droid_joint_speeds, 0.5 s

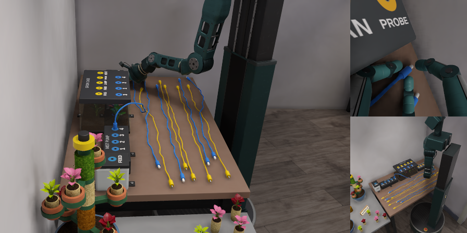R joints 71 3 80 24 -40 57, 217 -474 801, -12 -84 -52, -89 -13 43, 26, tips 0 -21 152, 19 11 153, -18 11 152. Torso joints 722. Base. Camera 955 1228 1529, -46 -77 -45, -88 47 8

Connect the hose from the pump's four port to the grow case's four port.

[0.00, 0.00, 0.01, 0.00, 0.00, 0.00, 0.98, 0.000, 0.025, -0.007, -0.026, -0.015, -0.010, 0.026, -0.016, -0.010, 0.000, 0.000, 0.000, 0.000]
